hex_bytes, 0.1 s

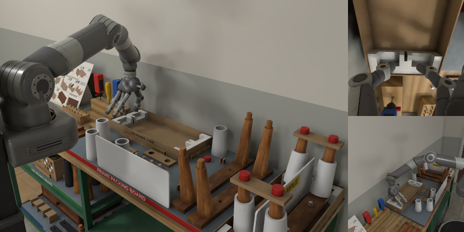R -221 627 1569, -4 100 -2, -68 -4 -73, 48, tips 0 -37 176, 30 125 157, 0 35 178, -30 121 160. Base. Camera 1515, 0 39 92, 100 0 0

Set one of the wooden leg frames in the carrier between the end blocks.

7FF8027D3800800800ADA800800800800800800800800800800800800800800800
